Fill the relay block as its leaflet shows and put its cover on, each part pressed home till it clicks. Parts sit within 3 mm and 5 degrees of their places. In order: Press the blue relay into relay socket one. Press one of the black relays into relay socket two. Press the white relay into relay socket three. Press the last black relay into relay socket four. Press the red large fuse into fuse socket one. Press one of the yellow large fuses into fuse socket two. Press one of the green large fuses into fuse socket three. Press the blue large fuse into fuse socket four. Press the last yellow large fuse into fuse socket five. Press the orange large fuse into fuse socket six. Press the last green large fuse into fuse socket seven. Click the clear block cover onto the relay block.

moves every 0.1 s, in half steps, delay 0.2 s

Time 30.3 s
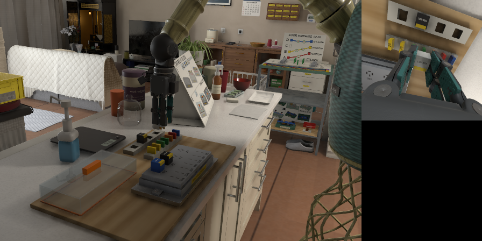C519 R488591503500600500542500591027e553442548

R527500397
R526500398
R525506412e498506440
R520516430
R512520458
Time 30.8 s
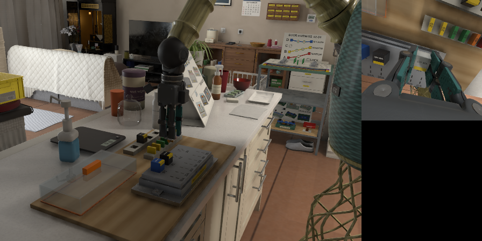C519 R495591476500600500542500591027e553442528

R505510482
hold
hold
hold
R497510501
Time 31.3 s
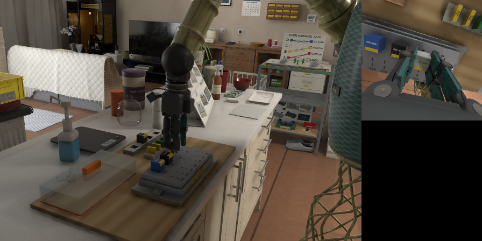C519 R497594468500600499542501591027e552443523

R497520501501498498500
R500520500
R500516500500500500500
R500514500
R500522500
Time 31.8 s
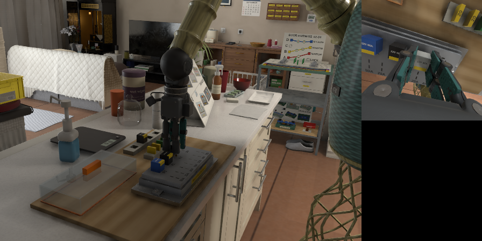C519 R497597468501600499541500591027e550445522

R500528500
R500526500
R500512500
R500502500
R500500500
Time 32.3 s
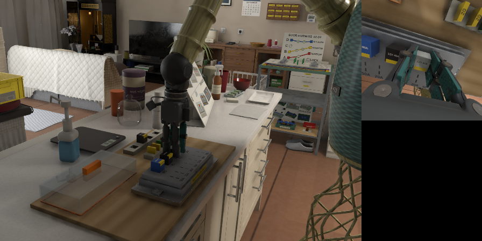C519 R497600468501600499541501591027e549447521

hold
hold
R500500500500500500510
R500500500500500500507
hold
